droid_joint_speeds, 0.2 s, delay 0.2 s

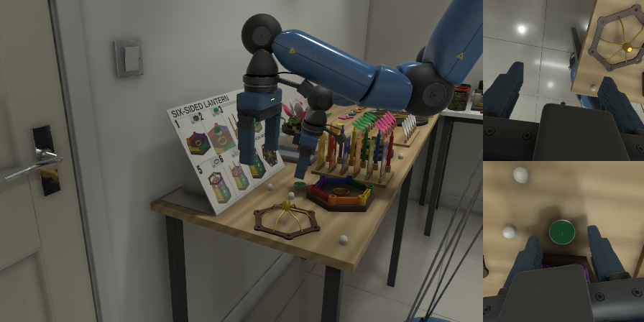R joints -31 24 53 -4 -67 18, 537 47 58, 19 4 -98, 25 -97 0, 58. L joints 27 18 97 0 -114 -27, 483 418 235, 0 0 -100, 0 -100 0, 94. Torso joints 832. Base. Camera 126 1092 489, 48 -81 -34, -86 -51 0

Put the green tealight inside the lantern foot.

[0.00, 0.02, -0.03, 0.00, 0.01, 0.01, 0.38, 0.01, 0.01, -0.02, 0.00, 0.01, -0.01, 0.00, 0.000, 0.000, 0.000, 0.00]
